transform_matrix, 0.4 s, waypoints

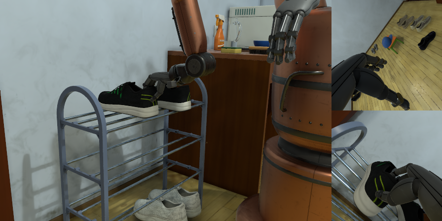R 293 -499 643, -1 -47 -88, -1 -88 47, 10, tips 13 28 104, 17 59 105, 2 42 104, -11 49 102. L 492 -24 806, 0 0 -100, -100 0 0, 81, tips 13 10 103, 18 -89 104, 3 -89 105, -11 -90 102. Camera 1040 142 832, -77 -59 -23, -61 79 2
right matrix: 1.000 -0.008 -0.009 0.293 -0.012 -0.883 -0.469 -0.499 -0.004 0.469 -0.883 0.643; gripper: 0.010; thumb: 0.013 0.028 0.104; index: 0.017 0.059 0.105; middle: 0.002 0.042 0.104; ring: -0.011 0.049 0.102
left matrix: -0.001 -1.000 -0.001 0.492 -1.000 0.001 0.001 -0.024 -0.001 0.001 -1.000 0.806; gripper: 0.081; thumb: 0.013 0.010 0.103; index: 0.018 -0.089 0.104; middle: 0.003 -0.089 0.105; ring: -0.011 -0.090 0.102

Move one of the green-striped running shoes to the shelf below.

right matrix: 1.000 -0.008 -0.010 0.294 -0.012 -0.884 -0.468 -0.341 -0.005 0.468 -0.884 0.645; gripper: 0.000; thumb: 0.014 0.050 0.095; index: 0.017 0.050 0.103; middle: 0.003 0.037 0.101; ring: -0.010 0.045 0.101
left matrix: -0.001 -1.000 0.000 0.492 -1.000 0.001 0.000 -0.024 0.000 0.000 -1.000 0.806
